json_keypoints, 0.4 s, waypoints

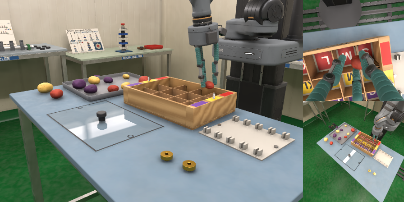R 339 59 101, -15 6 -99, -56 82 13, 36. Base. Camera 1079 649 336, -60 -74 -32, -77 63 0
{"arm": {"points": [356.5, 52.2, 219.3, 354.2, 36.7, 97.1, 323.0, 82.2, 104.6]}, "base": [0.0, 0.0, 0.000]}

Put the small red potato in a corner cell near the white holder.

{"arm": {"points": [352.6, 74.6, 212.0, 340.3, 75.3, 92.2, 327.9, 90.7, 95.2]}, "base": [0.0, -0.2, 0.000]}
